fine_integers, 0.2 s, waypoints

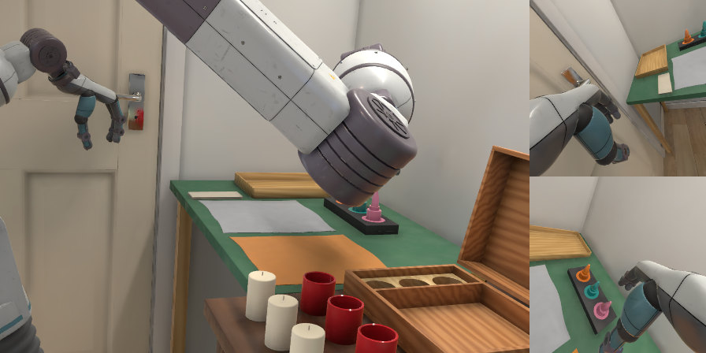R 718 -263 939, 4 0 -100, 100 6 4, 119, tips 22 -14 152, 30 130 153, 6 130 155. L 428 327 930, 14 2 -99, -99 -8 -14, 58, tips 22 -19 153, 30 -97 155, 6 -97 155. Base. Camera -432 -942 1198, 74 64 -22, 66 -74 8
71795,-26331,93919,21390,22614,388,11900,2153,-1353,15167,2989,12983,15343,551,13037,15488,42810,32693,92956,-22318,20513,-1420,5784,2170,-1910,15268,2982,-9728,15460,594,-9740,15470,0,0,0

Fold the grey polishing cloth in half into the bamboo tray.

70252,-25162,93918,21891,22157,247,10764,2153,-253,15267,2989,12083,15443,551,12437,15388,43923,31389,92953,-22012,20958,-1287,5795,2180,-1887,15268,2962,-9709,15418,593,-9687,15429,-5,1,-1
